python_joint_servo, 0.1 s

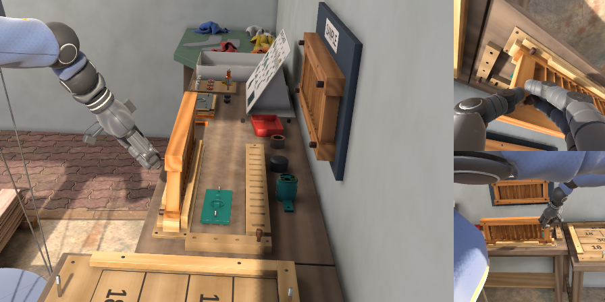R joints 70 75 -86 126 -46 -25 5, 692 -347 163, 53 24 -82, -52 85 -8, 5, tips 0 -18 176, 15 2 173, -15 17 179. Torso joints 823. Base. Camera 909 -1468 698, -3 91 -41, 100 5 4
arm.servo_j([1.226, 1.305, -1.498, 2.203, -0.796, -0.443, 0.091])
arm.gripper.move(0.005)
arm.move_thumb(0.000, -0.018, 0.176)
arm.move_index(0.015, 0.002, 0.173)
arm.move_middle(-0.015, 0.017, 0.179)
torso.move(0.823)
base.move(0.000, 0.000, 0.000)

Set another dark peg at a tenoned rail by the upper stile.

arm.gripper.move(0.029)
arm.move_thumb(0.000, -0.026, 0.176)
arm.move_index(0.015, 0.026, 0.177)
arm.move_middle(-0.015, 0.025, 0.178)
